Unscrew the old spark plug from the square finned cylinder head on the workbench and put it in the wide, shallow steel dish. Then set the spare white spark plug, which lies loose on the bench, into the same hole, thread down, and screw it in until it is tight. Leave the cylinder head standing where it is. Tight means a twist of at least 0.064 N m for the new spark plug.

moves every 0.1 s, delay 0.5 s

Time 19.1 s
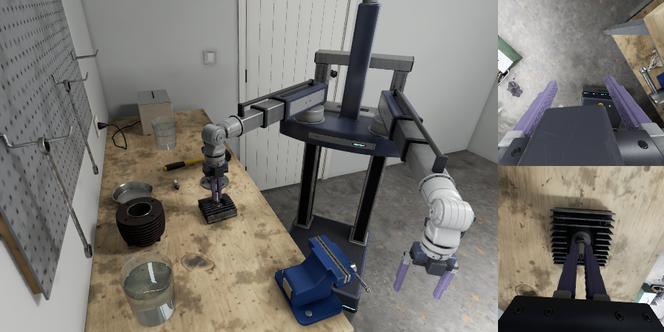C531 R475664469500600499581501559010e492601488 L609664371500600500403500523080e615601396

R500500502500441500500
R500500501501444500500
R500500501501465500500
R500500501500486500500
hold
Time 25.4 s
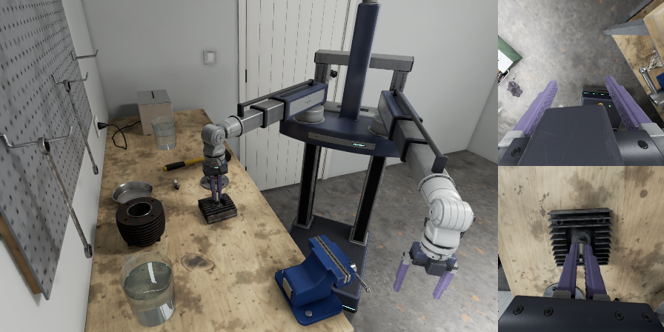C531 R475664469500600500414500449010e492601488 L609664371500600500403500523080e615601396

R501499501500440500500
R502499501500440500500
R501499502501441500500
R501499502501442500500
R501499502501441500500
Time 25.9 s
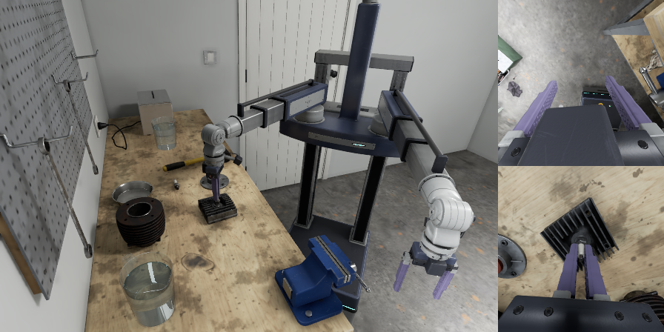C531 R475664469500600500500500400010e492601488 L609664371500600500403500523080e615601396

R501499502501440500500
R501499502501441500500
R501499502501442500500
R501499502501441500500
R501499502501441500500
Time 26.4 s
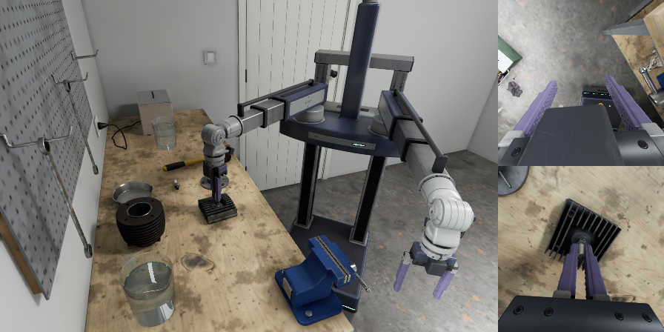C531 R475664469500600499587500450010e492601488 L609664371500600500403500523080e615601396

R500499502501441500500
R500500502501441500500
R500500502500441500500
R500500502500441500500
R500500502501441500500
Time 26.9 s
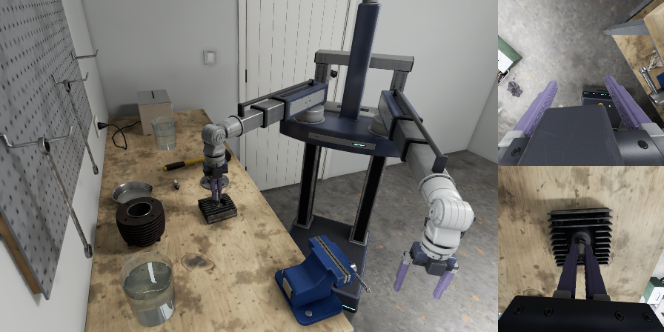C531 R475664469500600499591500541010e492601488 L609664371500600500403500523080e615601396

R500500501501442500500
R500500501500445500500
R500500501500464500500
R500500501500485500500
hold
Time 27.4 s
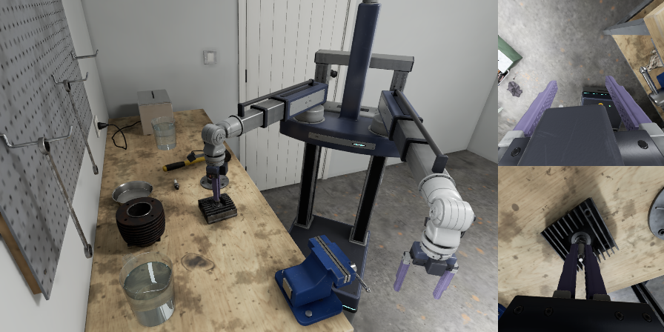C531 R475664469500600499499501600010e492601488 L609664371500600500403500523080e615601396

hold
R500500501500501500510
hold
hold
hold
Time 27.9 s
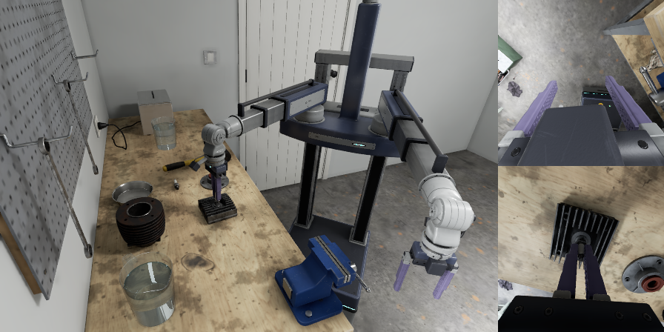C531 R475664469500600500440500580010e492601488 L609664371500600500403500523080e615601396

hold
R501498501500500500500
R501498501500504500500
R500498500500523500500
R500499500500544500500
R500499500500555500500
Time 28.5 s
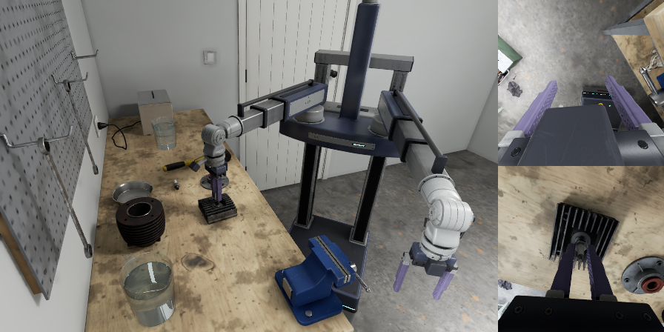C531 R475664469500600500441500581020e492602489 L609664371500600500403500523080e615602396

R500499501500557500500
R500499501500557500500
R500499501500558500500
R500499500500558500500
R501499500500558500500
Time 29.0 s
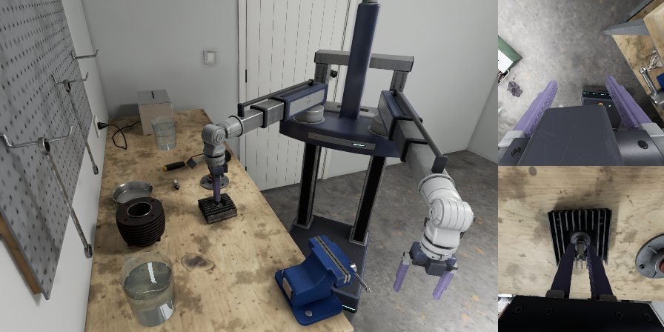C531 R475664469500600500478500598020e492601489 L609664371500600500403500523080e615601396

R501499500500559500500
R500499501500554500500
R500499501500535500500
R500499501500514500500
hold
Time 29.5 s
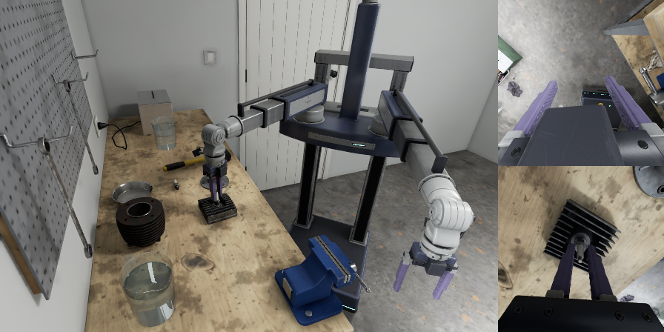C531 R475664469500600500579500562020e492601488 L609664371500600500403500523080e615601396

R500499500500500500480
hold
hold
hold
hold
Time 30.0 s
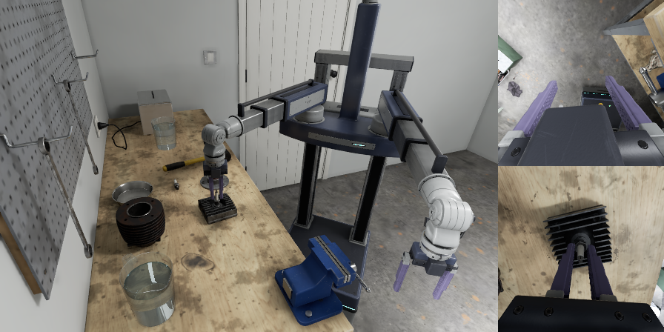C531 R475664470500600500599500514020e492601489 L609664371500600500403500523080e615601396

hold
hold
hold
R501499501500477500500
R501499501500454500500
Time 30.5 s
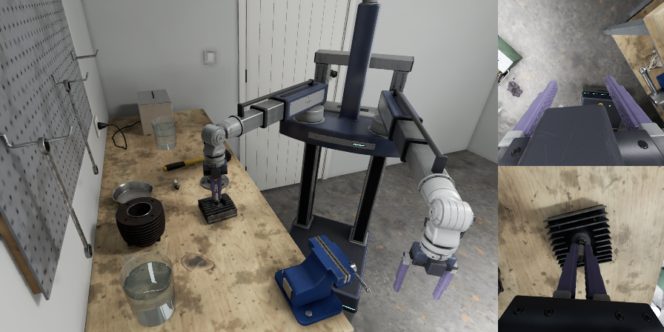C531 R475664469500600500599500514010e492601488 L609664371500600500403500523080e615601396

R501499501500443500500
R501499501500443500500
R501499501500442500500
R501499501500442500500
R501499501500442500500
R501499501500442500500
R502499501501441500500
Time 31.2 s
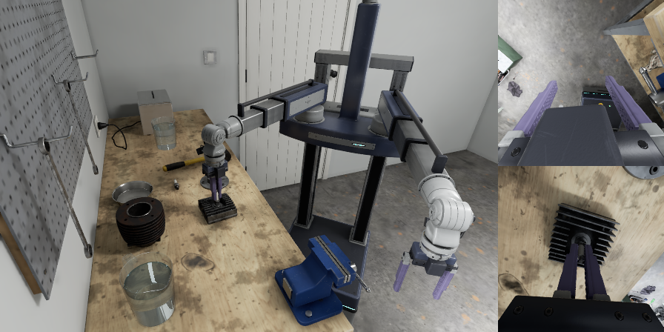C531 R475664469500600500565500576010e492601488 L609664371500600500403500523080e615601396

R502499501501445500500
R501499501500464500500
R501499502
hold
hold
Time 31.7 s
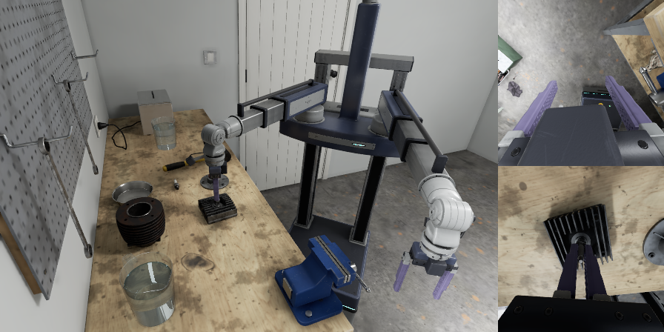C531 R475664469500600500469500595010e492601488 L609664371500600500403500523080e615601396

R501497502501500499500 L500496501
R501490502e499491499 L500490501e499491500
R501481501e500483500 L500481501e499483500
R501476501e500478500 L501476500e499478500
R500477501e500478500 L501477500e500478500
R500483500e500484500 L500483500e500484500
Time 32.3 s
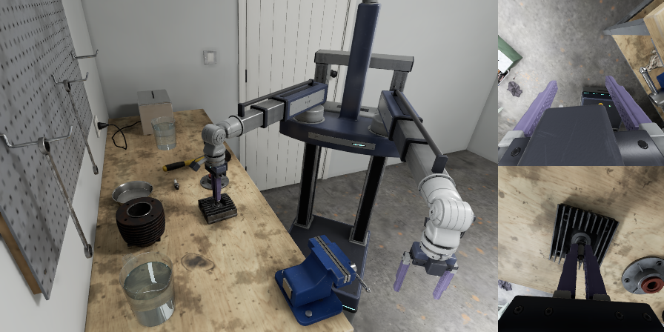C531 R475664469499600499441500581010e492601489 L609664371500600500403500523080e615601396

hold
hold
hold
hold
hold
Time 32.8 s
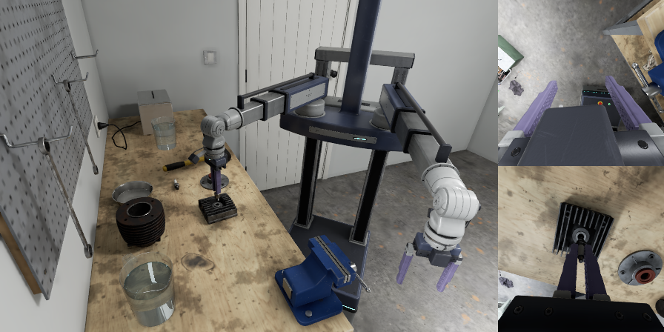C531 R475656470500600500441500581010e492593488 L609656371500600500403500523080e615593396

R492498502498514498500
R484498504496529496500
R476498506495541493500
R472497507495549491500
R470496507496553489500
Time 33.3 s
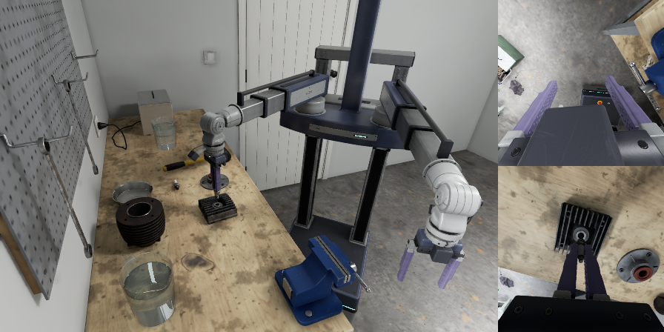C531 R475654469500600500441500581010e492591488 L609654371500600500403500523080e615591396

R471495507497553488500
R471494507497552487500
R471493507497552486500
R471492507498552484500
R471491507499551483500
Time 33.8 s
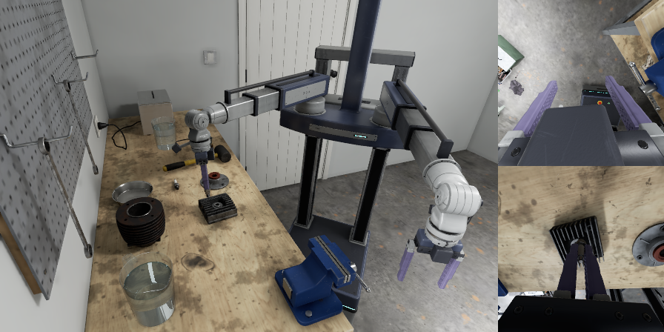C531 R463654472510599489510510599010e476591496 L609654371500600500403500523080e615591396

R471491508499551481500
R471490508499550480500
R471488507499549478500
R471487507500549476500
R471487507500548474500
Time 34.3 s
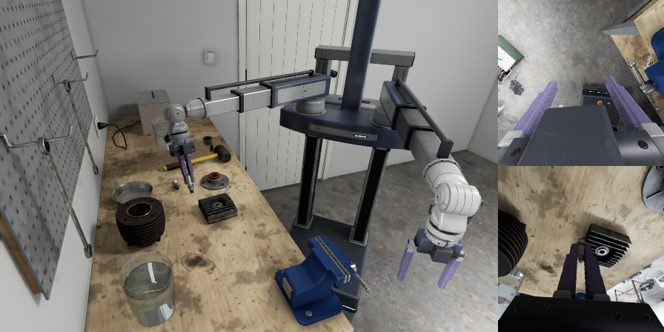C531 R449651475517595473582501557010e461591505 L609654371500600500403500523080e615591396

R471486507500547473500
R471484507499546471500
R471483508499546469500
R471482508499544467500
R471482507499543466500
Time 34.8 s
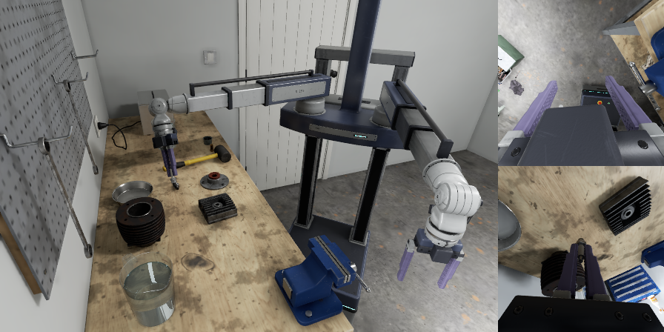C531 R432645479521586453586461466010e442591519 L609654371500600500403500523080e615591396

R470481506499541464500
R470481506499540463500
R469485506502539461500
R469491506506537461500
R469496504508536461500
